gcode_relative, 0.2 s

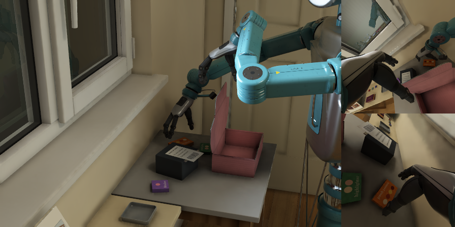R 615 -133 62, 0 0 -100, 70 71 0, 96, tips 15 -12 123, 21 106 124, 4 106 125. L 473 -10 330, 0 0 -100, -100 0 0, 96, tips 15 12 123, 21 -106 124, 4 -106 125. Base. Camera 486 1638 890, 9 -92 -39, -100 -9 0

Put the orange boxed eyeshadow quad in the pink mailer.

T1 G91 G1 X-0.5 Y-0.2 Z-22.7
